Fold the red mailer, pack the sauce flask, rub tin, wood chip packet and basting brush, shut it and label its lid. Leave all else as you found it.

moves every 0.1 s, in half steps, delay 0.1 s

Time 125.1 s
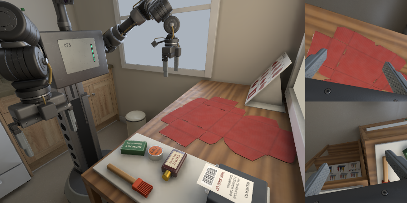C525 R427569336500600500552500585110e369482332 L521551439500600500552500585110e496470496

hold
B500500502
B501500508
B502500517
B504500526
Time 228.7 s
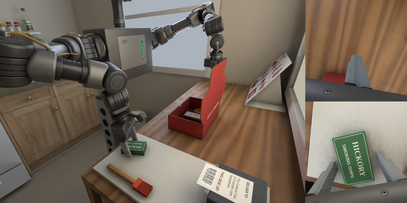C525 R476604366517599497483500401074e422510332 L588572471506599508581500442000e584479521

R500500500500500500497
hold
R501500502500500500497
hold
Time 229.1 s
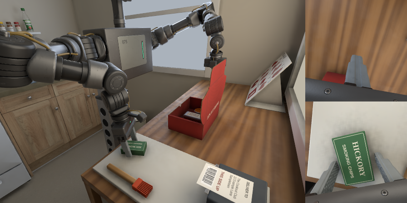C525 R476604366517599497483500401068e422511332 L588572471506599508581500442000e584479521

R500500500500500500497
hold
R500498500500500500497
hold
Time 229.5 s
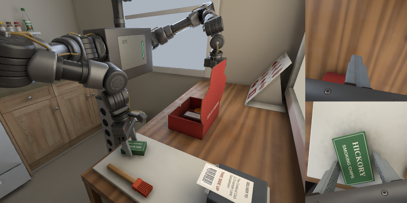C525 R476604366517599497483500401062e422511332 L588572471506599508581500442000e584479521

R500500500500500500497
hold
R500500500500500500497
hold
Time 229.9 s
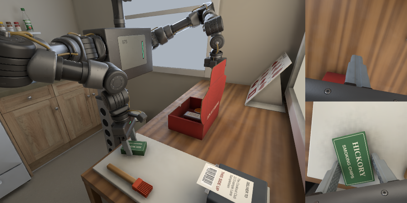C525 R476604366517599497483500401056e422511332 L588572471506599508581500442000e584479521

R498500501500500500497
hold
hold
R500500500500500500497
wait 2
R500454500500504500500e498464504
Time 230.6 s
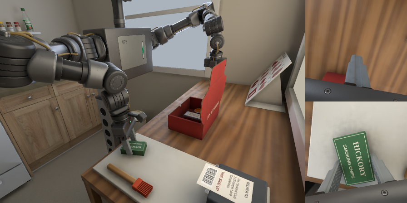C525 R476604366517599497483500401054e422511332 L588572471506599508582500442000e584479521

R506410501500508500500e494434506
R526390507500516500500e518418510
R547404515500522500500e553422516
R578436522498526501500
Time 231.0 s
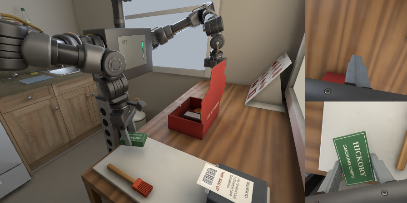C525 R478589367517598496476500403054e425497333 L588571471506599508581500442000e584479521

R600466526500526500500
R611486533500526500500
R610490539500526500500
R605492549500526500500
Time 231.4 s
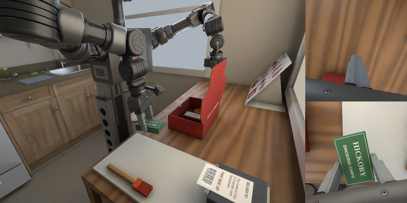C525 R495582371516598493461500408054e444491337 L588572471506599509582500442000e584479521

R600494560500526500500e621480556
R593498571500522500500
R588498579499516498500
R583500582499508498500
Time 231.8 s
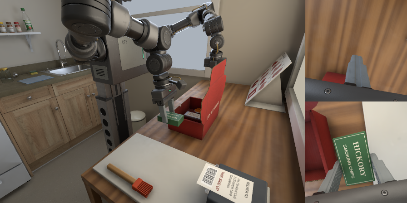C525 R517581385514599490444499417054e474487352 L588572471506599508581500442000e584479521

R581504583
R577514584
R571522578502500499500e575514573
R548516553e548510550
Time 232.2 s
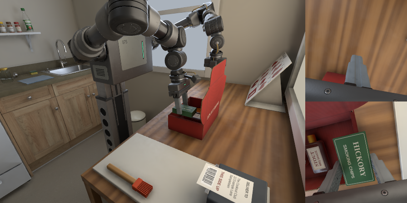C525 R533583401514599489442499418054e492489367 L588572471506599508581500442000e584479521

R518508521
hold
hold
R499498498
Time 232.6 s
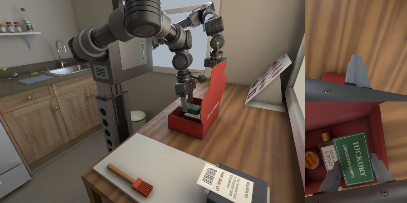C525 R538585406514599490442500418054e494490370 L588572471506599508582500442000e584479521

hold
hold
R501498502
hold
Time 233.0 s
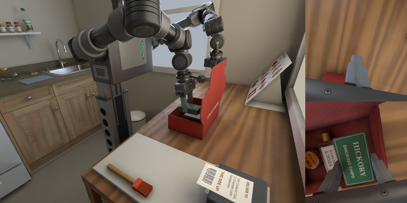C525 R538584406514599490442500418054e494490369 L588572471506599508582500442000e584479521

hold
hold
hold
R500536500
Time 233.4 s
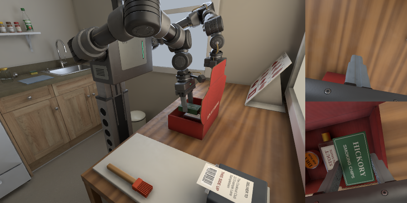C525 R538584406514599490442500418054e494490370 L588572471506599508582500442000e584479521

R500574500
R500598500
R499592498
R499568498
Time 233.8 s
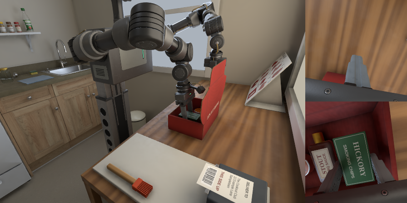C525 R538601406514599490442500418054e498503370 L588572470506599508582500442000e584479521

R498538501
R500516500
R498510501500500500509
hold
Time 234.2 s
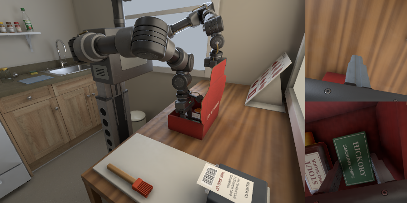C525 R538606406514599490442500418054e498507370 L588572471506599508581500442000e584479521

hold
hold
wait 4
R499500498
hold
